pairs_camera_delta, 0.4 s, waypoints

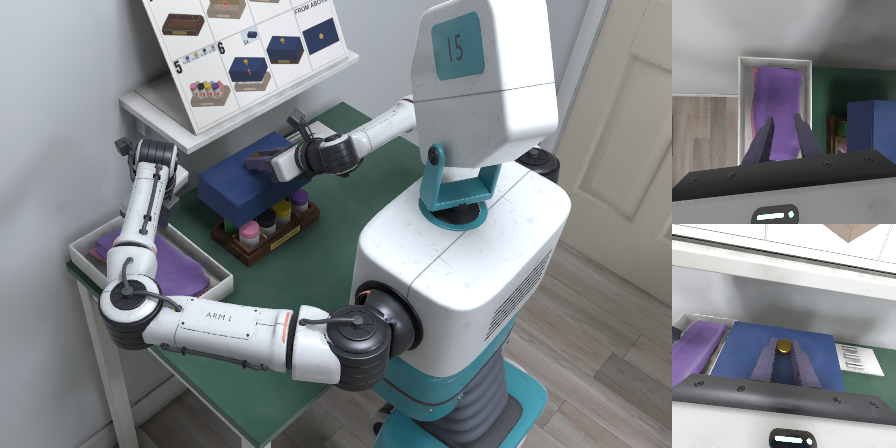R -163 -134 1547, -65 -3 76, 68 -48 56, 27. L -355 11 1447, -23 46 86, 57 -65 50, 37. Base. Camera 1194, 8 -71 -70

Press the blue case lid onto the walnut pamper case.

R: position x=+20 y=+25 z=+2 rotation rx=-1.2 ry=+1.2 rz=-1.0 grip=-10 | base forward=+0 left=+0 turn_left=+0.0
